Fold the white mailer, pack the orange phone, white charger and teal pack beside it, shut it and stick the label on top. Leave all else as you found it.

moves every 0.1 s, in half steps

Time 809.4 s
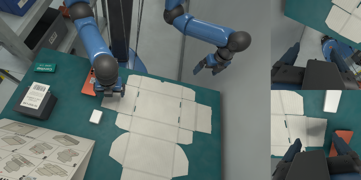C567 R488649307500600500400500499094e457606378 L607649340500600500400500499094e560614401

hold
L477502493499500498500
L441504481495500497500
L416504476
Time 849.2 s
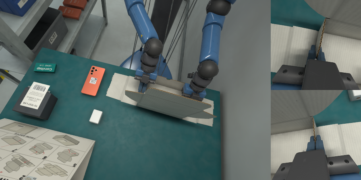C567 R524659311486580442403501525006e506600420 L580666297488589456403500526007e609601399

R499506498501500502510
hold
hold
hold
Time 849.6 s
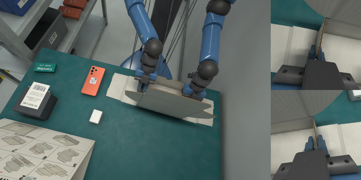C567 R523659311485580442403500525016e506600420 L580666298488589456403500526007e609601399

R500496500
R498458501
R491424505503500497519
R474434516515500493500
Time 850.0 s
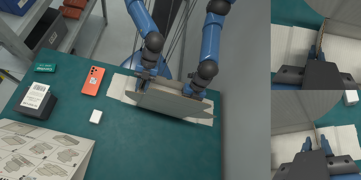C567 R522649312486582444403501525035e506601421 L580666298488589456403500526007e609601399

R456462525530500489540
R443492528534500485540
R437512528534500485540
R436522526534500488531
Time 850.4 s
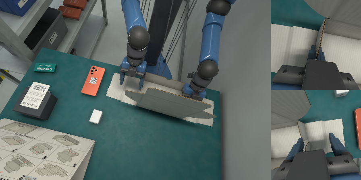C567 R509648319496594466403505525085e505600419 L580666298488589456403500526007e609601399

R436526526534500488500
R438530525535500487500
R445538524534500488500
R463558518528500490500
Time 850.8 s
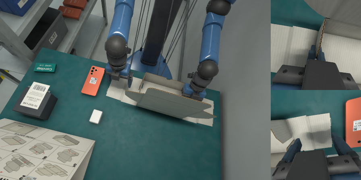C567 R497656324506599491404508527094e503599410 L580666298488589456403500526007e609601400

R480570511519500492500
R491546505510500497500
R497514500504500499500
hold
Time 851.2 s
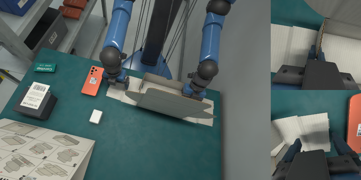C567 R495664325509600498404509527094e501598405 L580666298488589455403500526007e609601400

hold
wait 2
R501498502
hold
R501498502
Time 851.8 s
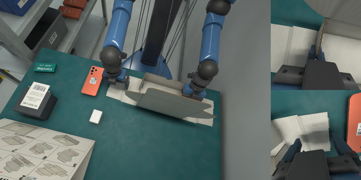C567 R495664326509600498404509527094e501598406 L580666298488589455403500526007e609601400

hold
hold
R496514501
R494528502
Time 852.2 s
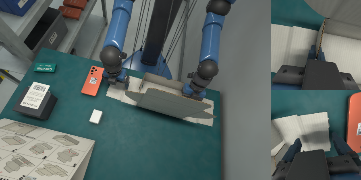C567 R495665326509600498404509527094e501599406 L580666298488589455403500526007e609601400

R498526501
R504516499
R516508495
R525506493
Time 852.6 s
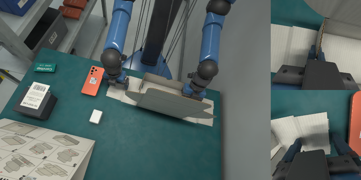C567 R495668326508600498404508528094e501598405 L580666298488589455403500526007e609601399

R523506494
R513504497 L501508502500500500500
R510488497
R513470497
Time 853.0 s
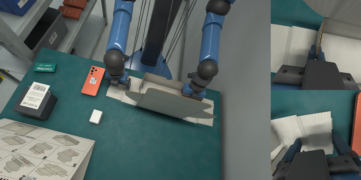C567 R497667326507600498404507527094e502598405 L580666298488589456403500526007e609601400

R517460496
R523458494
R529460492
R535464489
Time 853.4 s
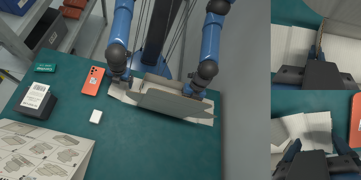C567 R500658325507600498404507527094e502598405 L580666298488589456403499526007e609601399

R547466485
R551470484499500496460
R514486491497500497460
R464502503499500498460
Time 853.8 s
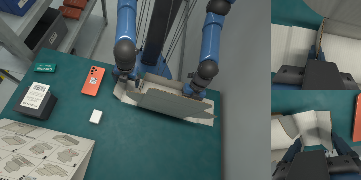C567 R505651323506600498404506527094e504598404 L580666298488589456403499526007e609601399

R429506514
R414506521500500500460
R418510523500500500460
R430516521501500502460
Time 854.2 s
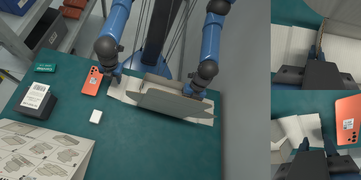C567 R489653327508600498404508527039e500599407 L580666298488589456403499526007e609601399

R447522515500500503469
R465524508
R483514504
R496504501
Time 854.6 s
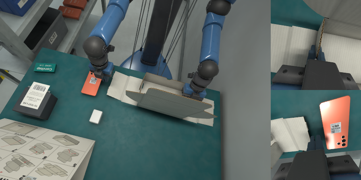C567 R480657330507600497404507527005e499599408 L580666298488589456403499526007e609601400

hold
hold
R500534500503500500500
R500564500
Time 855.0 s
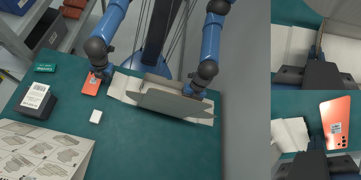C567 R480660330506600498404507528005e499599407 L580666298488589456403499526007e609601399

R502556499
R505532496
R513514494499500498500
R521500494498500494500
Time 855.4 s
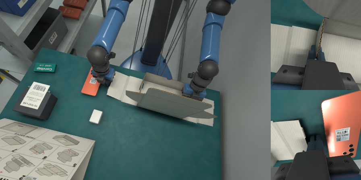C567 R481669329507600499404507528006e499598406 L580666298488589456403499526007e609601399

R526482491496500485500
R531470490494500477500
R543476486493500472500
R554490484492500471519
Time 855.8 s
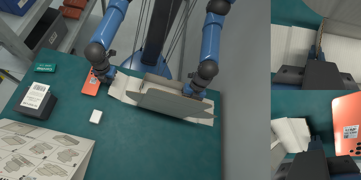C567 R487664328522597494406522527002e498599407 L580666298487589456404499527007e609601399

R559500483492500471500
R555502486493500472539
R550474485
R550454485499500496540
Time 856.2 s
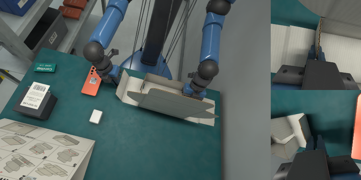C567 R498659325539592489412540525018e498599407 L580666298487589456403499526007e609601399

R560444479493500501540
R569446474485500504540
R574464471478500511534
R572484468473502514512
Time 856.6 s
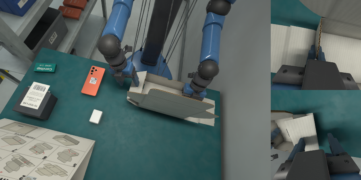C567 R512649320535592480410538521077e502599410 L581666298488589456403499525007e609601399

R570504469475504520500
R567516471479504525484
R548522479486504524500
R524522488491506520482
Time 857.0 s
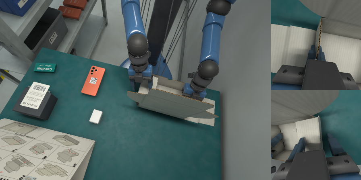C567 R526651314517592465405525519066e506600414 L581666298488589456403499526007e609601399

R514520491494506518500
R511520494495506519493
R504524499497506518500
R493532501498508520491
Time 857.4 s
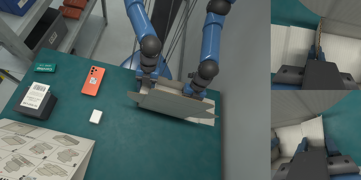C567 R529653313504591459403514522053e507600414 L581666298487589456403499526007e609601399

R485538504502508522500
R477546506503508523476
R466558509506510523500
R468542505505510519500
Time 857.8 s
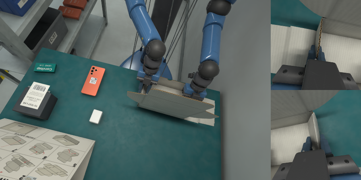C567 R527659314489591459404501527028e508600413 L581666298487589456403499526007e609601400

R463536512506510521500
R465528511508510522500
R475524507505506516500
R484524505504504507500
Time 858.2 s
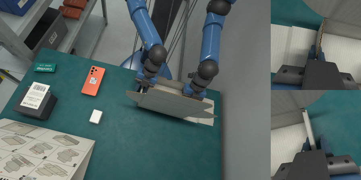C567 R522665315476590462406489532028e509599411 L581666298488589456403500526007e609601399

R488526504
R488530504 L497506500498500501519
hold
hold
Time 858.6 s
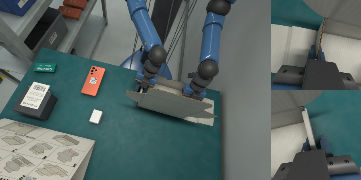C567 R522666315476590463406489532028e509599411 L581666298488589456403499525007e609601399

hold
hold
hold
R487522503501502504505
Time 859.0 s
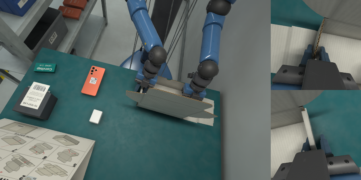C567 R522666315476590464406488532028e509599410 L580666298487589456403499526026e609601399

hold
L500506500499502498500
hold
R488520502500502503503
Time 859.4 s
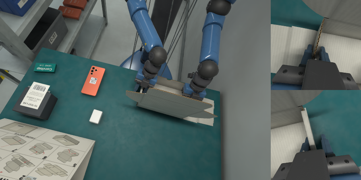C567 R522666315475590465406487533033e510599410 L581666298488589456403500526026e609601399

hold
R490520500498500501503
L498498501
L498494501
